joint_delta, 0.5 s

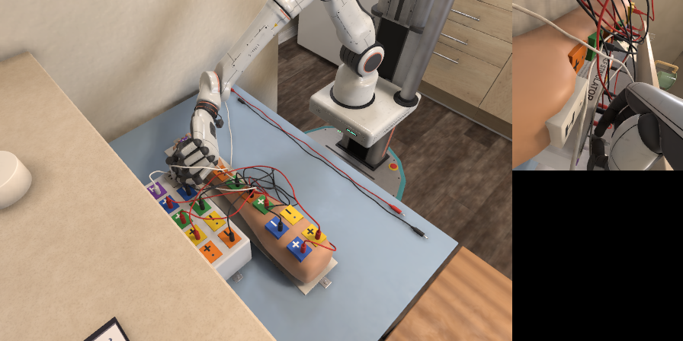R joints 15 27 102 91 58 139, 828 -24 132, 94 -7 -34, 9 99 5, 0, tips 22 53 155, 26 79 158, 9 64 89, -15 61 79, -32 60 72. Torso joints 361. Base. Camera 1013 553 860, -39 -48 -79, -74 67 -3

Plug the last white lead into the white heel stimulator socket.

R500500499500499500507t501494500i499508499m500499508r500498506l501499505 B500500500
